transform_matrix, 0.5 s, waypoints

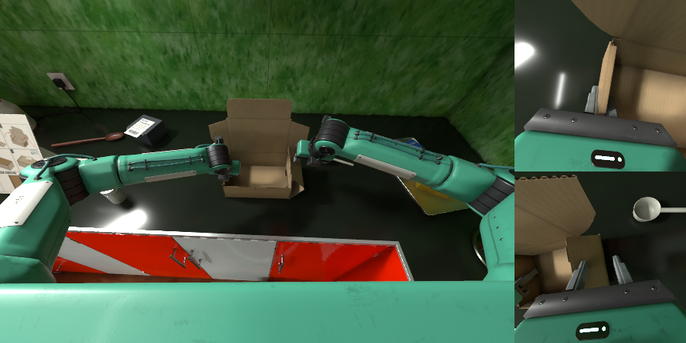R 594 -173 123, 42 11 -90, -6 -99 -15, 49. L 608 113 22, 41 -1 -91, -4 -100 -1, 9. Base. Head 0 52. Camera 129 -1 653, 62 0 -79, -1 -100 0
right matrix: 0.907 -0.063 0.416 0.594 -0.118 -0.987 0.108 -0.173 0.404 -0.147 -0.903 0.123; gripper: 0.049
left matrix: 0.912 -0.036 0.410 0.608 -0.036 -0.999 -0.008 0.113 0.410 -0.007 -0.912 0.022; gripper: 0.009
base: 0.000 0.000 0.000
head: -0.005 0.905

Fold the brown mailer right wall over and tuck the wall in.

right matrix: 0.892 -0.069 0.446 0.604 -0.063 -0.998 -0.029 -0.123 0.447 -0.002 -0.895 0.103; gripper: 0.066
left matrix: 0.898 -0.046 0.438 0.610 -0.043 -0.999 -0.015 0.111 0.438 -0.005 -0.899 0.016; gripper: 0.000
head: -0.012 0.903
